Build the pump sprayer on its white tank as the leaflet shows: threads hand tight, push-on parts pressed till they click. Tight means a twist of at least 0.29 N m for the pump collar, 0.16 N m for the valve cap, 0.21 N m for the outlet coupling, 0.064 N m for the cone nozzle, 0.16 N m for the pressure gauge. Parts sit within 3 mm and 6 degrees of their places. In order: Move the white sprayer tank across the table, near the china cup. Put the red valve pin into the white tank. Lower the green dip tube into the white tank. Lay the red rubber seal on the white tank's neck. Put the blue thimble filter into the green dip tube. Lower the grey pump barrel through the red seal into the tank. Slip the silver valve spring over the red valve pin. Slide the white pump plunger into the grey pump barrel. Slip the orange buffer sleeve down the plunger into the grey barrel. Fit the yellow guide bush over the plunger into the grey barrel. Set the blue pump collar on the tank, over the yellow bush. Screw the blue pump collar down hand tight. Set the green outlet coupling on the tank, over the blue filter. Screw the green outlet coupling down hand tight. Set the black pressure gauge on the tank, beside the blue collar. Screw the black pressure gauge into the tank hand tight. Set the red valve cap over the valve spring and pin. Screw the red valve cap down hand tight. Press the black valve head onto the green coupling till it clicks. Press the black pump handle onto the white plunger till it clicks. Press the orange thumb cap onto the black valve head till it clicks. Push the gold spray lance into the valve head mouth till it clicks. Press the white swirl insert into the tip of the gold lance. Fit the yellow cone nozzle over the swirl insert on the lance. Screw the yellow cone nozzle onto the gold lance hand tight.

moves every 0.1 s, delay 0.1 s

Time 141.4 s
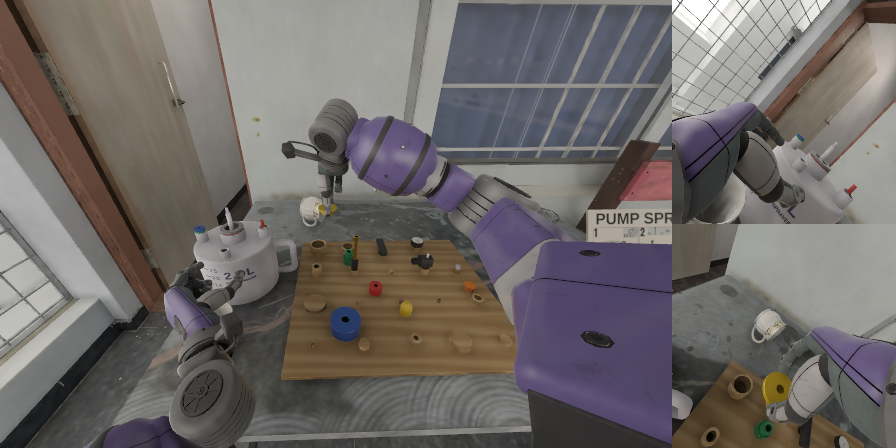C531 R488559376501600500493500600039t516517625i524572626m507571625r490542557e554541331 L444571328506514599598519491041t515492625i515414626m506456575r490460566e422580220 E452531

R452483488500491501500e459495507
R452484487500491501500e461493504
R453484486500491500500e459492502
R454484485501491500500
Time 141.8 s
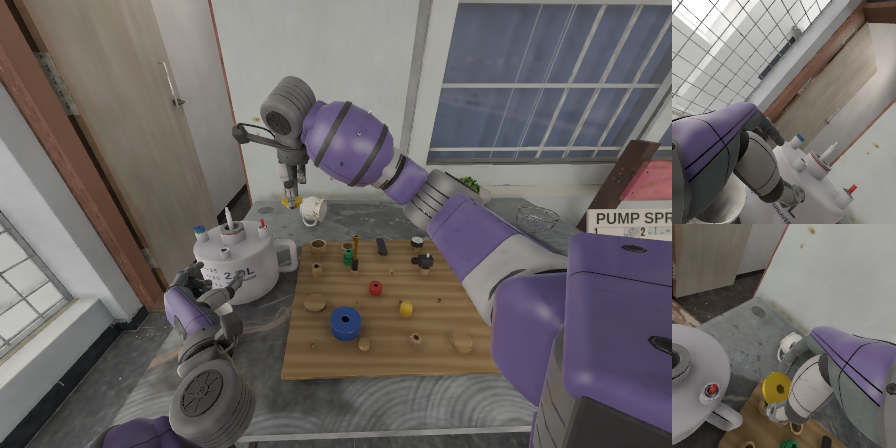C531 R467552371500600499480501598039t516517625i524572626m507571625r490542557e535538334 L444571328506513599598519491041t515492625i515414626m506456575r490460566e422580220 E452531

R454484484501491500500
R456485485500492501500
R461489486500493501500
R467494487500494500500
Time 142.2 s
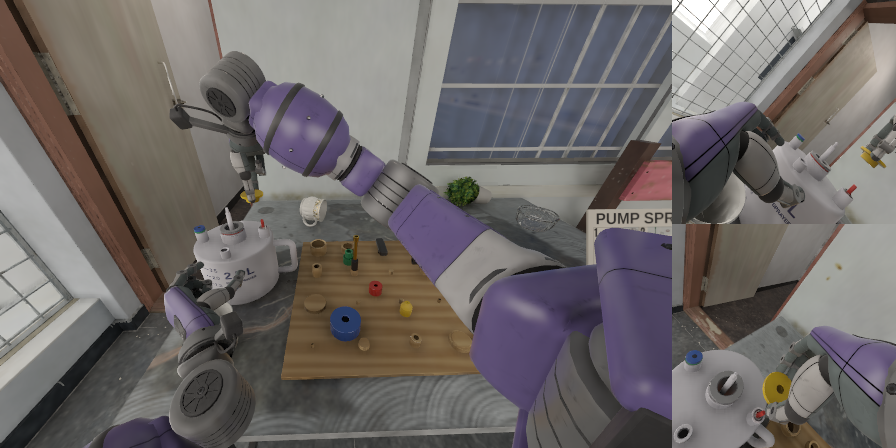C531 R449546365500600500469500595039t516517625i524572626m507571625r490542557e522535332 L444571328506514599598519491041t515492625i515414626m506456575r490460566e422580220 E452531

R476501491500496500500
R485506494501497501500
R494505498
R498502499
